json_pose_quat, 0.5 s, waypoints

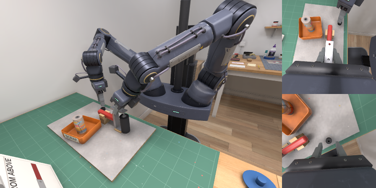R 425 -275 61, 1 0 -100, -49 -87 -1, 44. L 496 -89 112, -4 -57 -82, -100 7 0, 25. Base. Camera 814 218 396, -76 -47 -45, -51 86 -4
{"right": {"position": [0.425, -0.275, 0.061], "rotation": [0.002, -0.968, 0.251, -0.003], "gripper": 0.044}, "left": {"position": [0.496, -0.089, 0.112], "rotation": [0.219, 0.649, -0.699, 0.204], "gripper": 0.025}, "base": [0.000, 0.000, 0.000]}

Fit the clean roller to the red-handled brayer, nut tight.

{"right": {"rotation": [0.001, -0.968, 0.252, -0.003]}, "left": {"position": [0.496, -0.087, 0.112], "gripper": 0.000}}
